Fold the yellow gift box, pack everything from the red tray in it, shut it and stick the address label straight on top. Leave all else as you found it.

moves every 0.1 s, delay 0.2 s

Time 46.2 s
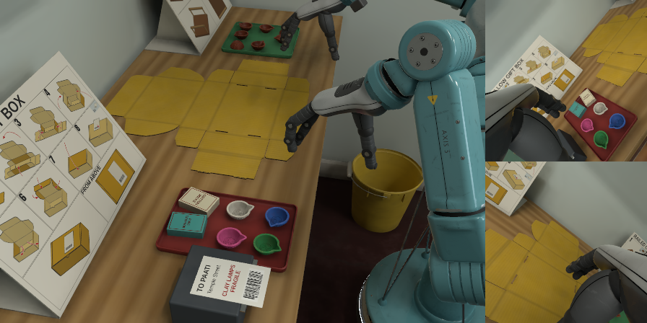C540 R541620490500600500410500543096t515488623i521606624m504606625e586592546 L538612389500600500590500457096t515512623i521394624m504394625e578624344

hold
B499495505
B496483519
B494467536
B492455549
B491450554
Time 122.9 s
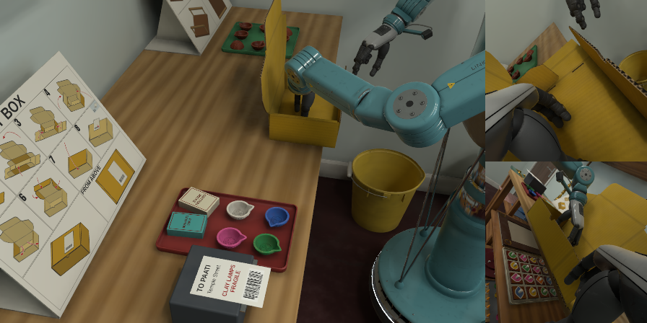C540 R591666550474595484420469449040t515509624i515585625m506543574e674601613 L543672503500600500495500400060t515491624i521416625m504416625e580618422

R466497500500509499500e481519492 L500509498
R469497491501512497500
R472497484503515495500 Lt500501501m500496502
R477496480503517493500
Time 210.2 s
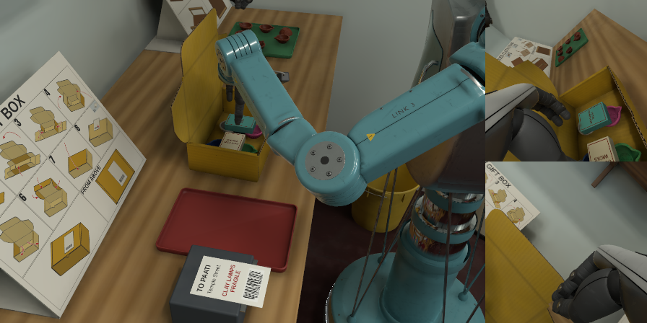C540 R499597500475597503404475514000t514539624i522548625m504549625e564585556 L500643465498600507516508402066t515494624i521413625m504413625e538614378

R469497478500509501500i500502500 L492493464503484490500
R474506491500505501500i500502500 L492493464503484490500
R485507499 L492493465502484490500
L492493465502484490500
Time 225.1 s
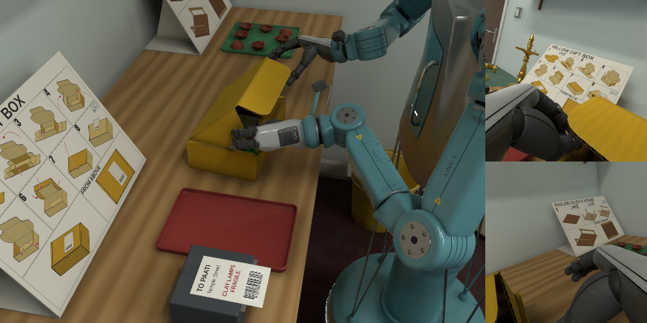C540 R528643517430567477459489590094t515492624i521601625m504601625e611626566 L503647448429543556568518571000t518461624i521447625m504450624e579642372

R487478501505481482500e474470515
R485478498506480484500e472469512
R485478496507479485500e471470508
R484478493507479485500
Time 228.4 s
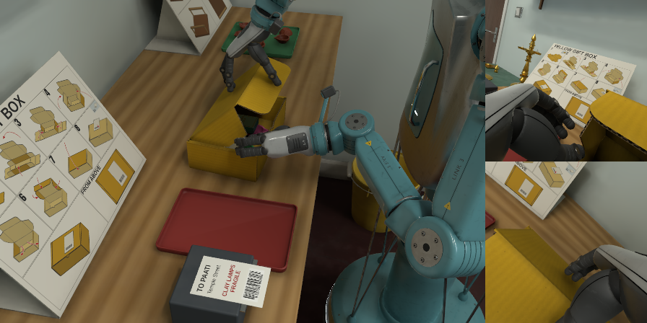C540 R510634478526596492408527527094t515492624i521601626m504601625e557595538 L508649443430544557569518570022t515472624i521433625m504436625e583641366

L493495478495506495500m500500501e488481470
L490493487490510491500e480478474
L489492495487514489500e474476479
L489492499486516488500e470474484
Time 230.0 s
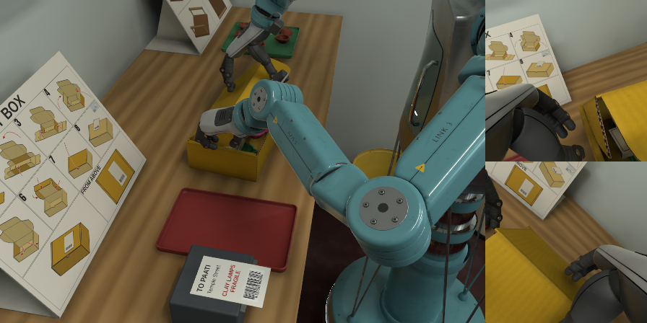C540 R510634478526596492408527527094t515492624i521601626m504601625e557595538 L494647443509591541597501477022t515472624i521434626m504435626e548609353

Rt500501501 L501500500500501500500
hold
hold
R501501501500502501500 L502507509500501500500
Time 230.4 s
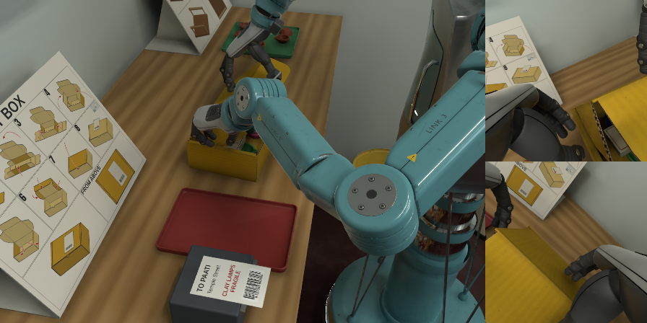C540 R510634478526596492408527527094t515493624i521601626m504601625e557595538 L493647444512591539596500471022t515472624i521434626m504435626e547608354

R502501502500503502500 L504513516500503500500
R501501502500503501500 L504516515
R500501501 L502515508500501500500
Rt501500500 L501516503
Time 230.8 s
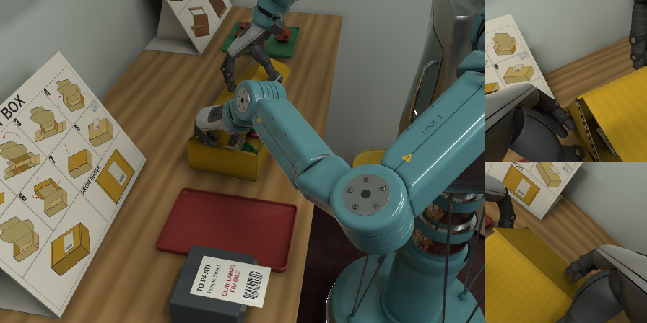C540 R510635479525597492408526530093t515493624i521601626m504601625e557595538 L494652448513591539595500469022t515472624i521435626m504435626e546610357

L501516501
L501510501i501500499
Lt499499500
L501510501
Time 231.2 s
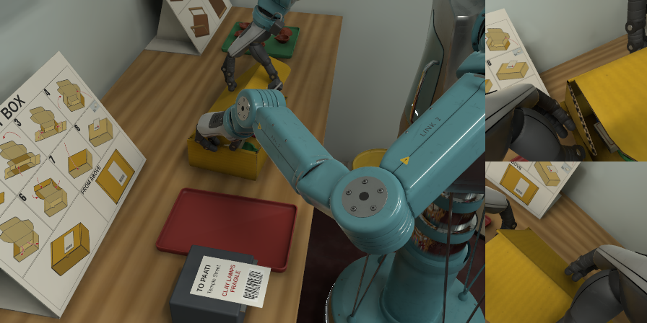C540 R511634479525597491408526531094t515493624i521601626m504601625e557595538 L494655449513591539595501469022t516472624i521434626m504435626e547612358

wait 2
Lt498499501i499500501
hold
R498501501 Lt497499501
hold
R498501501
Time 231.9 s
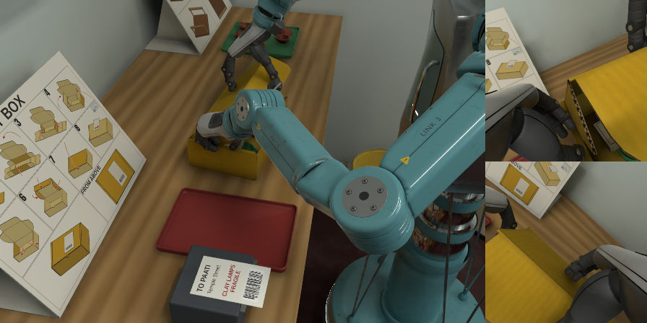C540 R511635479525597491408526531094t515492624i521601626m504601625e557595538 L494655449513591539595500468022t516472625i521434626m504435626e546612358

Lt497500500
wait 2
R500504500501500503500i500495500m500494500
R502507500502500506500i500489500m500489500 Lt497500499
R502508500503500507500i500494500m500488500
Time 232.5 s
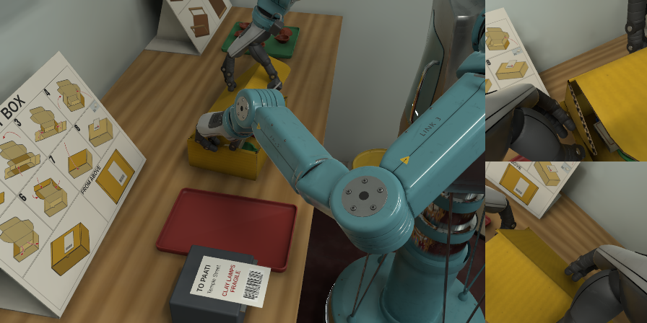C540 R510635479524597492408526531094t515492624i521601626m504601625e557596538 L494655449513591539595500468022t516472625i521435626m504435626e546612358

R502507500503500508500t500508502i500499501m500501500 Lt496499499
R502506499503500508500t500510502m500503500
R502505499503500508500t500511501i499498500m500501500
R501505500503500508500t500506500m500498500 Li501500500
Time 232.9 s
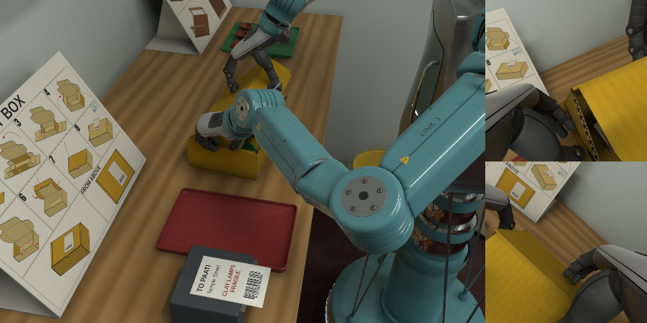C540 R511637479513599495406514531087t516494625i521596626m504595625e558597540 L494655449513591539595500468022t516473624i521435626m504435626e546612358

R500505500503500508500t500503500i500495500 Lt496498500
R500505500502500507500t500502500i500495501m500497500
R499505500502500506500t500503500
R498505501502500506500i500497500 Li500499499
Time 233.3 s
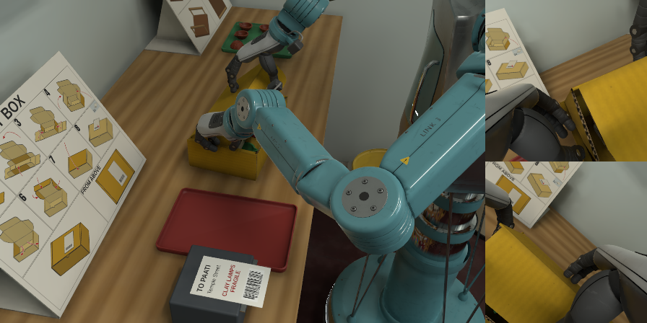C540 R511639479501600500405501532080t515500625i521594626m504595625e559599540 L494655449513591539595500469022t515472624i521435626m504435626e546612358

R498505501502500506500t500503500m500499500
R498505501502500507500t500503500i500498500m500498500
R498506501502500507500t500504500i500498500e500500501 Li500500501
R498508501503500507500t500505500i500498500m500498500 Lt496499501
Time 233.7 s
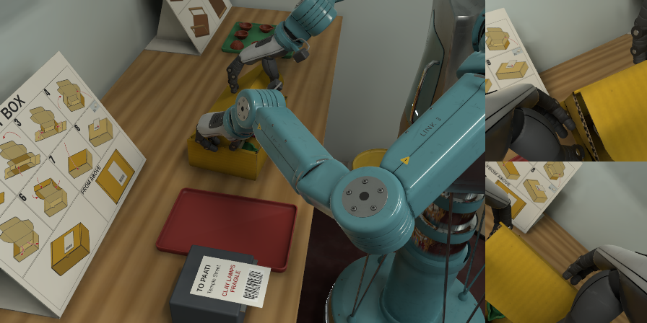C540 R511640479492600502405492532075t515502625i521591626m504593625e560600540 L495655449513591539595500468022t515471624i521434625m504435626e546612358

R500510500503500507500i500498500m500498500
R503512499503500508500t501504500i500497500m500497500
R503512499503500508500t501504500i500497500m500497500 Lt496500500
R501509500502500506500t501504500i500496500 Lt496501500
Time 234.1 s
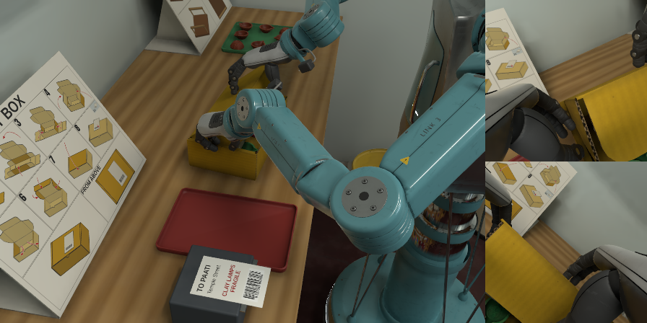C540 R511642479482598506407481531070t514505625i521589626m504591625e560601540 L495655449513591539595500468021t515471625i521434626m504435626e546612358

R500506500t501505500m500497500
Rt501505500i500496500
Lt496501500
hold
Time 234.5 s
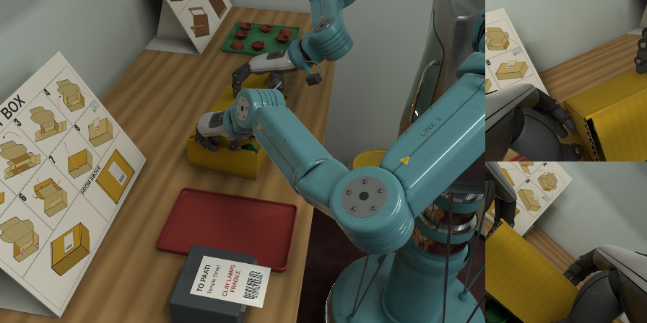C540 R511645479475596508409474531068t515506625i521588626m504588625e560603539 L494655449513591539595500468021t515471625i521434626m504435626e546612358

R500505501 Lt496502500
R501509501501501501500
R502513501501502502500t500505500
R502513502 Lt496502500
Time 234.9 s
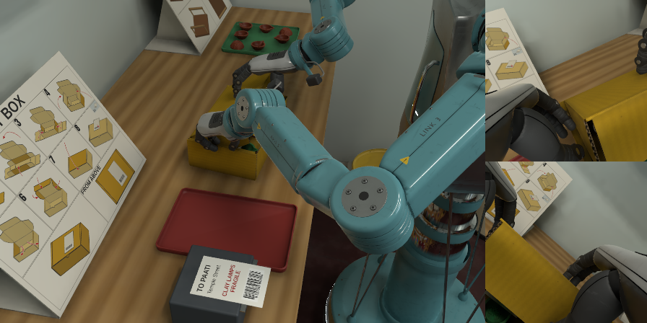C540 R512645479474596508409473530067t515506625i521588626m504588625e561604539 L494655449513591539595500468021t515471625i521434626m504435626e546612358

R501512503500502499500
R500510503499501497500
R500508502499501496500 Lt495502500
R501507501499501496500
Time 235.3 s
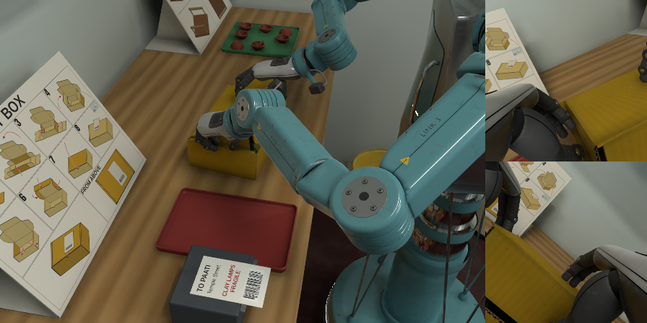C540 R513649479472596509410471532066t515506625i521587626m505588625e562606539 L494655449513591539595500468021t515471624i521435626m504435626e546612358

R501507501m500498500 Li499500499
Lt495502500
R499504502500500498500
hold
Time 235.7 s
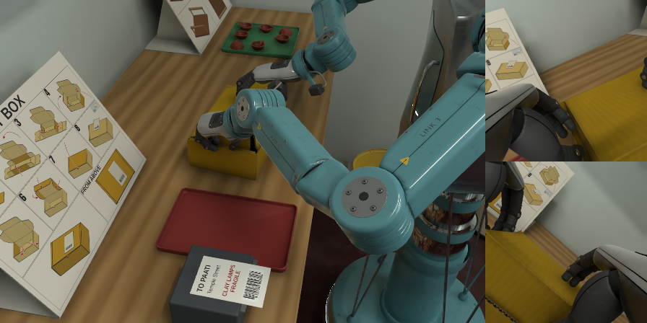C540 R514650478475596508409473532066t515506625i521587626m505589625e562606539 L494655449513591540595500468021t515471624i521435625m504435626e546612358

Li501500501
R498504502499501497500t500503500i500498500 L501508500t495507501i501496501m500496500
R498505503497501491500t500501500i500499500m500499500 L500499498t495511501i500493501m500493500
R498507504495501484500t500499500i500501500m500501500e500495505 L499488494t495513501i500492500
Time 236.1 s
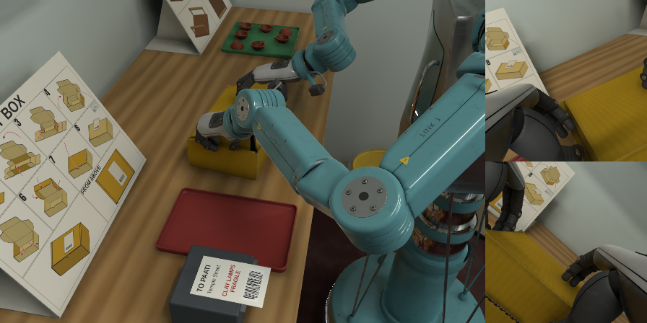C540 R514650478475597508409474532067t515506625i521587626m505589625e562606539 L494655449513591539595500468021t515471624i521435625m504435626e546612358

R499507503494500481500i500502500m500502500 L494476486500501501500t498511501
R502507501493500480500t500499500i500503500m500502500 L493470476500502502500t503501500i500499500
R505507500493500480500 L500477465499500505500t504497500
R506507499493500481500 L511487457498498509500t504496500
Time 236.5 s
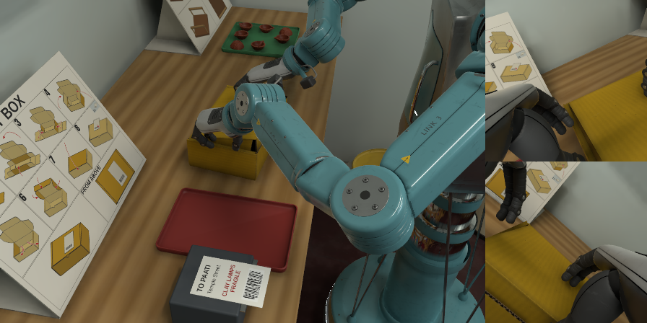C540 R514652479495600502406495533069t515505624i522588626m505590625e562605540 L493648445513591539595500468041t511483625i521427625m504428626e546607353

R505505499495500488500i499498500 L520496451497496512500
R503503499i499496500 L524500449497495513500
Ri500494501 L526502449497495514500
R502504499500500498500i500493501 L526501450497496514500
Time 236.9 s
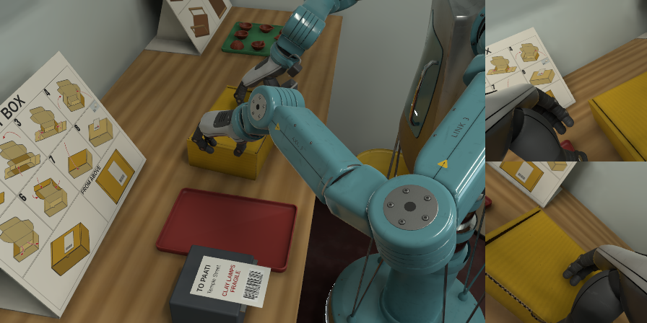C540 R516653478514599494407516533072t515504624i521593625m505590625e562605541 L498643427498593536595513471037t515480625i521428626m504428626e560599336

Ri500492501 L525501452496496513500
L524502453496496512500
Ri500492501 L523503455497496512500
Ri500492501 L523502456497496512500e517451494
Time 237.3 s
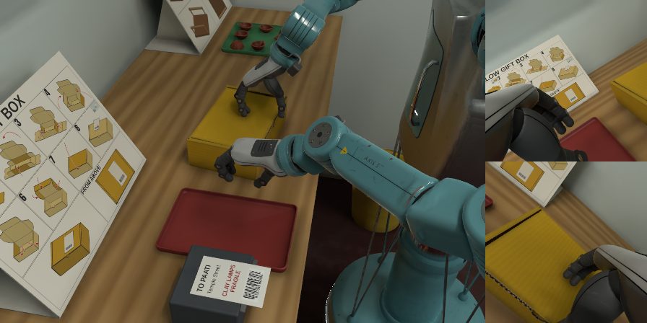C540 R516653478515599494407516533072t515504624i521591625m505590625e562605540 L508644405478593530592530476036t515479625i521428626m504428626e577581324

L523501455497496513500e516459497
Ri500492500 L524501452497495514500e515468499
L526502450497495514500
Ri500494500 L525502449497495514500
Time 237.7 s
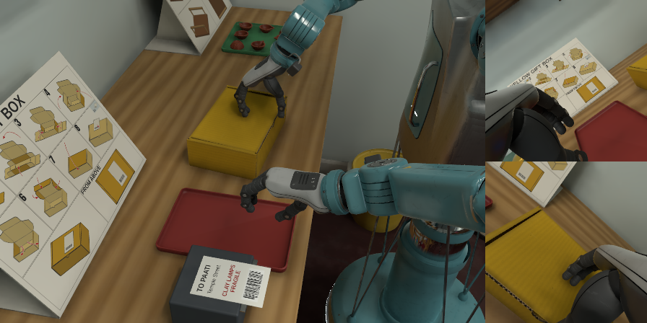C540 R516653478515599494407516533070t515504624i521589626m505590625e562605540 L517644386459588524587546480036t515479625i521428626m504428626e583563322

L524502450497495514500
Ri500498500 L525503450497495514500
Ri500499500m500499501 L520503460498497511500
Ri500500501 L510502480499498506500
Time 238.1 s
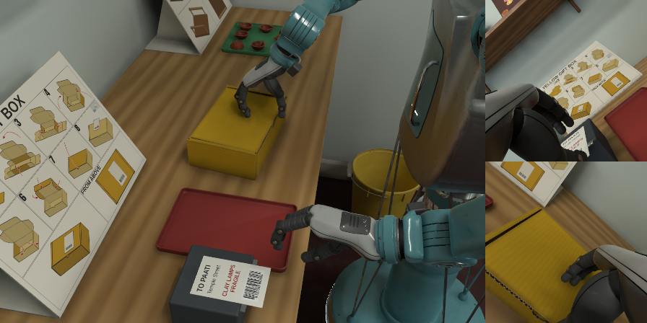C540 R516653478515599494407516533068t515504624i521585626m505590624e562605540 L527644365441579517577561484036t515479625i521428626m504428626e586558322

Ri500501500 L501501495499499502500
Ri500502500
Ri500503500
Ri500503500
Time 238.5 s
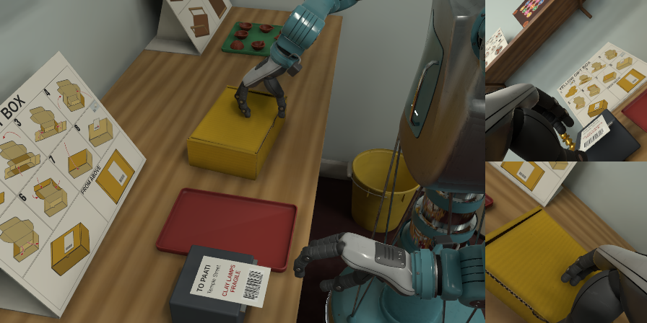C540 R516653478515599494407516533068t515504624i521585626m505591625e562605540 L531644357435574515573567484036t515479625i521428626m504428626e586559322

Ri500504500
Ri500504500m499498501
Ri500505500 L499501500
Ri500506500
Ri500505499 L499500500
Ri500505499m500498500
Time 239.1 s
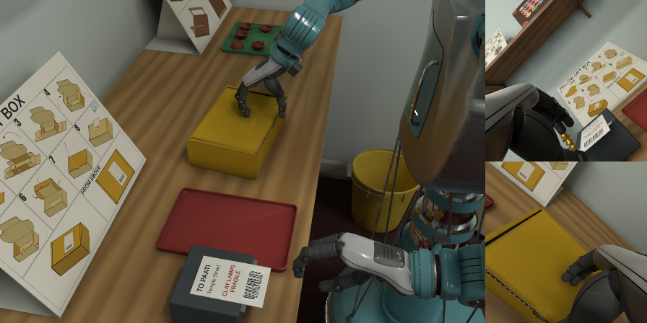C540 R516653478515599494407516533069t515504624i521587626m504591625e562605540 L531645357435574514573567484036t515479625i521428626m504428626e586559322

hold
R501502501t500502500i500501500m500496501 L498502500500500501500t500495500i500504500m500504500
R501491501t500505500i500496500m500495500 L493509502502500507500t500493500i500506500m500506500
R499479503500499499500m500495500 L487517503503500513500i500507500
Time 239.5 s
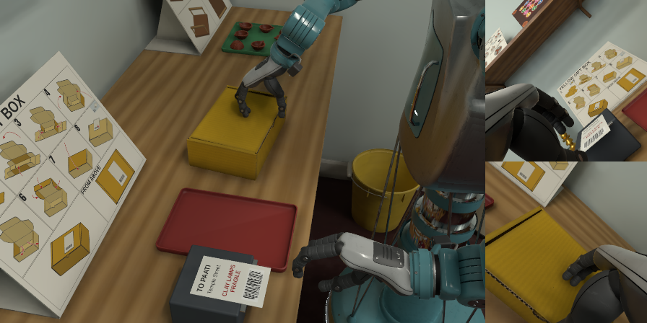C540 R517653478515599494407516533070t515505624i521590625m504589625e562605540 L531645357434574514572567484035t515479625i521428626m504429626e586559322

R496477507500493501500t500504500m500495500 L484522504503500515500t500493500i500507500m500506500
R494484513500488502500t500504500i500495500m500495500 L483522504503500515500t500494500i500507500m500506500
R492492519500484503500t500504500i500495500m500495500e507488525 L482519506503500514500t500494499i500507499m500506499
R491496521499482503500t500504500i500495500m500495500 L482516506503500512500t500494499i500507499m500506499
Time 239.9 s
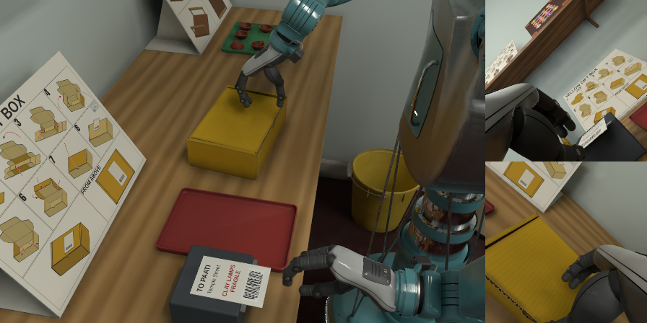C540 R515646481515599496404515525059t515510624i521585625m504583625e562601544 L524652358421559518558581487018t515470625i521437626m504436626e583578322

R491498522499481503500t500504500i500495500m500495500 L483511504502500508500t500494500i500506500m500506500
R491497522499481503500t500504500i500495500m500495500 L484506503501500505500
R491497522499481504500t500504500i500495500m500495500 L485502503t500496500i500505500m500505500
R490498522499481504500t500504500i500495500m500495500 L487501503t500495500i500505500m500506500
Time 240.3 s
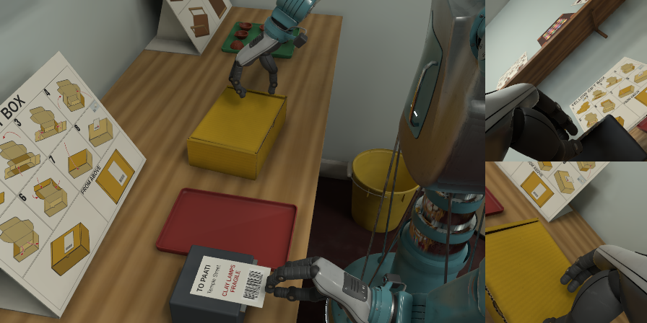C540 R512644490511599498401511498048t515514624i521578625m504577625e567598556 L517657360414547520546588490005t516464625i521444626m504443626e580590324

R490498522500481503500t500504500i500495500m500495500 L492500502t499494500
R491498522500481503500t500504500i500495500m500495500 L496500501t500493498i500504498m500501499
R491498522499481504500t500504500i500495500m500495500 L499500500500500500500t502480492i499511494m501504497
R490498522499480504500t500504500i500495500m500495500 Lt504470484i498518490m501507494
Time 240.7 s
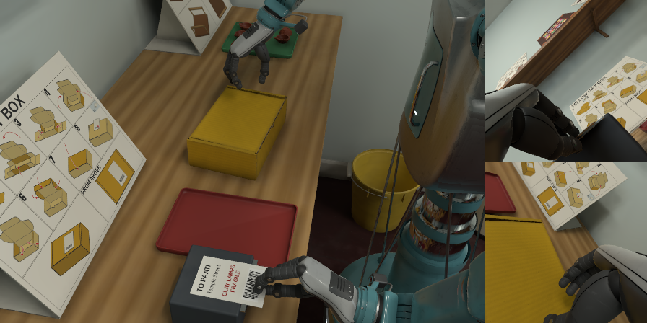C540 R507643499506600500405506470037t515519624i521572625m504571625e573595564 L513657361414547520546588490000t515462626i521448626m504447626e580591325

R490498522499480503500t500505500i500495500m500495500 Lt504470484i498520489m501509495
R491498521499482503500t500505500i500495500m500495500 L500501501t503473486m500510495
R494499514500489503500t500505500i500495500m500495500 L500494501
Rt500505500i500494500m500495500 L499486501i498520490
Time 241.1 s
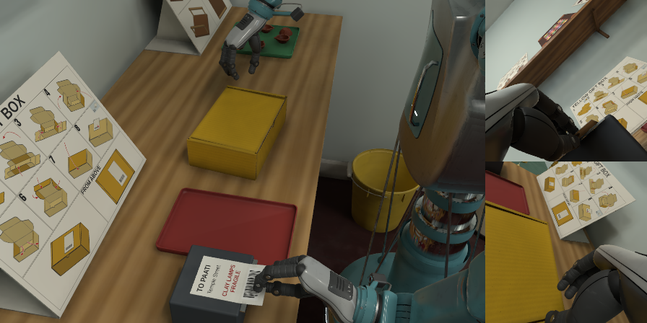C540 R503642508501600500416501445026t515524625i521566626m504564625e578593569 L513656361414546520545589490000t516458623i521448625m504447624e580591325

Rt500505500i500494500m500495500 L499479500t504473486
Rt500505500i500494500m500495500 L499474500
Rt500505500i500494500m500495500 L499470500
R500500500t500505500i500494500m500495500 L498467501
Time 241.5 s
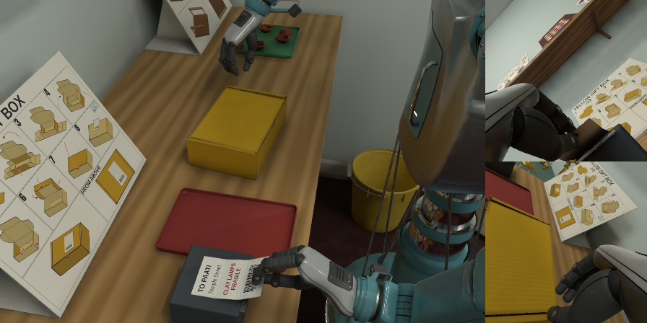C540 R503642510499600500418499442014t516530625i521559626m504558626e578593570 L512648361414547520546588490000t515457623i520448625m503448624e581584323

Rt500505500i500494500m500494500 L499464502
Rt499505500i500495500m500495500 L499464505
Rt499506500 L500470516500501501500
Rt500506499 L500480529
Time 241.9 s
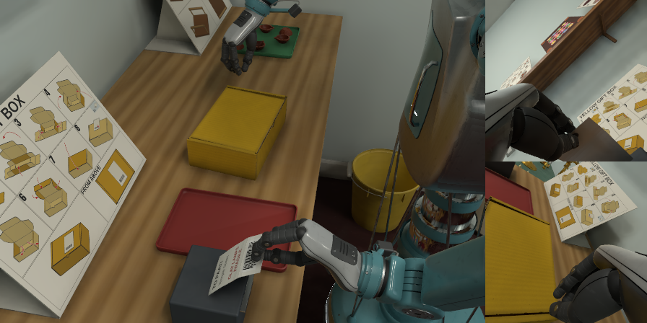C540 R503642510499600500418500443002t515536625i521553626m504552626e578593570 L512634362414547519546588490000t515457623i520448625m503448624e583571321

Rt500506500 L499490542501501502500
Rt501505498i500496498m500498499 L499497551501502502500
Rt501513495i499490496m500495498 L500500555t504475487i499521489
Rt501513495 L500500556500502501500
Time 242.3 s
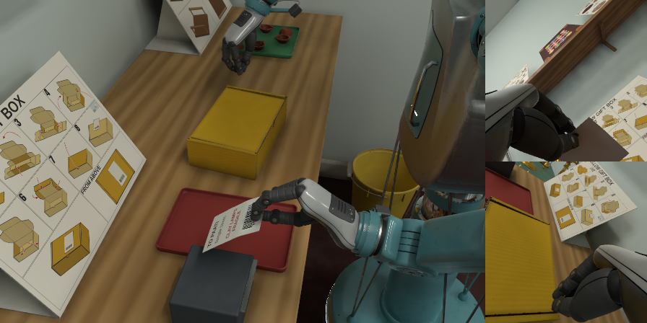C540 R503642510499600500418500443000t515541625i521551626m504550626e578593570 L512628379413545521544589490000t515457623i520448625m503448624e582575322

Rt501508498i499494498m500498499 L500500557500502502500
Rt501502500i500497499m500501500 L500500557501503502500
L500500556e481547521
Rt501501499i500498499e499496501 L500500556500502501500e479546527
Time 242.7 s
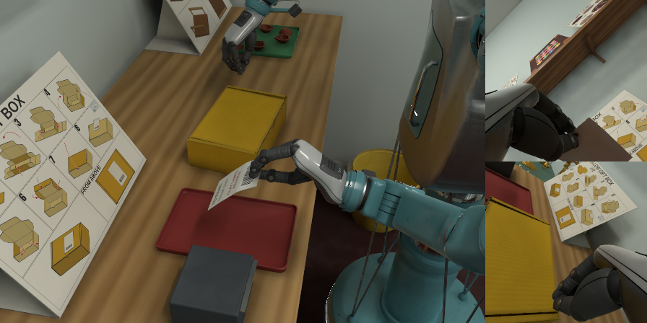C540 R503642510499600500418500443000t515542624i521551626m504549625e578593570 L511628402413543523542590489000t515457623i520448625m503448624e576594326

L500500556500502501500
L500501556501503501500
Rt500503499 L500500556501503502500
L500500556e483537545
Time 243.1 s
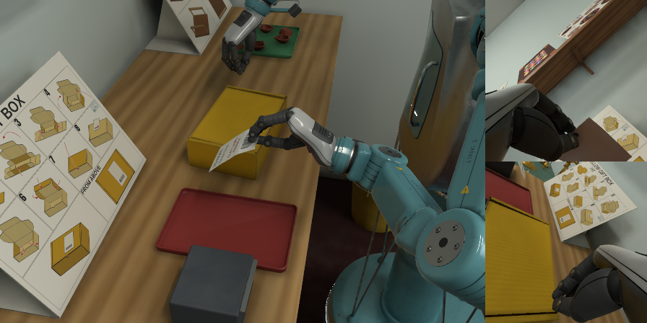C540 R503642510499600500418500443000t515541624i522551625m504550625e578592570 L511628426413542526540591489000t515457623i521448625m503448624e568613339

L500500556500502501500e484532548
L500500556500502501500e486528549
L500500555500502501500e488525551
L500500555501502501500e490520551
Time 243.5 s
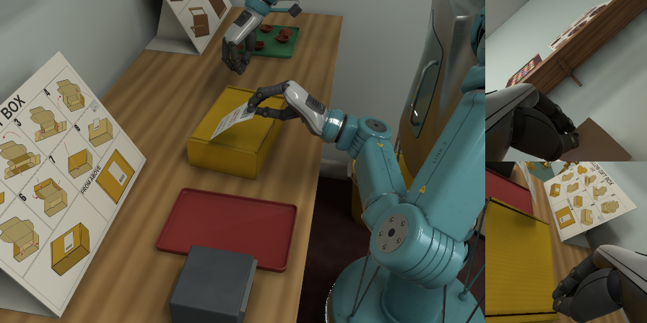C540 R503642510499600500418500443000t515541624i522551625m504550625e578592570 L511628450413540528538592488000t515457623i521448625m503448624e561628359

Ri499497499 L500501555501502501500e492515551
L500502551500502502500e495511548
L501510536500502501500e499508533
L501517520e502505517
